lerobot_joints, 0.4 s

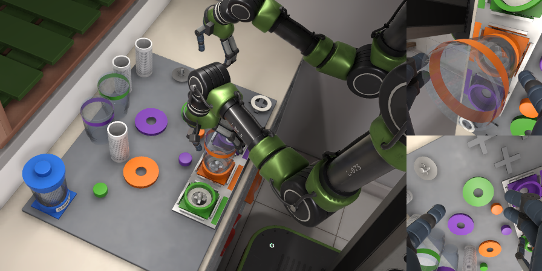R joints -3 0 111 -13 -73 -160, 523 -222 1019, 0 0 -100, -96 29 0, 72, tips 0 -45 145, 12 44 146, -12 44 147. L joints -30 7 89 -6 -88 -145, 403 0 932, -50 -5 -87, 86 8 -50, 109, tips 0 64 145, 12 -62 146, -12 -62 146. Torso joints 788. Base. Camera 233 692 1918, 18 -57 -80, -91 -41 9
{"right_j1.pos": -3.1, "right_j2.pos": 0.3, "right_j3.pos": 110.9, "right_j4.pos": -13.3, "right_j5.pos": -73.0, "right_j6.pos": -160.5, "right_grip.pos": 57, "right_thumb_x.pos": 0.0, "right_thumb_y.pos": -44.9, "right_thumb_z.pos": 145.3, "right_index_x.pos": 11.5, "right_index_y.pos": 44.4, "right_index_z.pos": 146.4, "right_middle_x.pos": -11.5, "right_middle_y.pos": 44.3, "right_middle_z.pos": 146.5, "left_j1.pos": -30.1, "left_j2.pos": 7.1, "left_j3.pos": 89.0, "left_j4.pos": -5.6, "left_j5.pos": -87.6, "left_j6.pos": -144.6, "left_grip.pos": 87, "left_thumb_x.pos": 0.0, "left_thumb_y.pos": 64.4, "left_thumb_z.pos": 144.6, "left_index_x.pos": 11.5, "left_index_y.pos": -61.9, "left_index_z.pos": 146.3, "left_middle_x.pos": -11.5, "left_middle_y.pos": -62.4, "left_middle_z.pos": 145.8, "t1.pos": 788.3, "forward.pos": 0.0, "left.pos": 0.0, "turn_left.pos": 0.0}

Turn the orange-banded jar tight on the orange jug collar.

{"right_j1.pos": -3.1, "right_j2.pos": 0.2, "right_j3.pos": 110.9, "right_j4.pos": -13.3, "right_j5.pos": -73.0, "right_j6.pos": -160.5, "right_grip.pos": 57, "right_thumb_x.pos": 0.0, "right_thumb_y.pos": -44.7, "right_thumb_z.pos": 145.3, "right_index_x.pos": 11.5, "right_index_y.pos": 44.7, "right_index_z.pos": 146.4, "right_middle_x.pos": -11.5, "right_middle_y.pos": 44.8, "right_middle_z.pos": 146.5, "left_j1.pos": -27.0, "left_j2.pos": 0.6, "left_j3.pos": 96.6, "left_j4.pos": -9.9, "left_j5.pos": -96.6, "left_j6.pos": -93.1, "left_grip.pos": 90, "left_thumb_x.pos": 0.0, "left_thumb_y.pos": 66.1, "left_thumb_z.pos": 145.6, "left_index_x.pos": 11.5, "left_index_y.pos": -64.7, "left_index_z.pos": 146.5, "left_middle_x.pos": -11.5, "left_middle_y.pos": -65.3, "left_middle_z.pos": 146.3, "t1.pos": 788.3, "forward.pos": 0.0, "left.pos": -0.1, "turn_left.pos": 0.0}
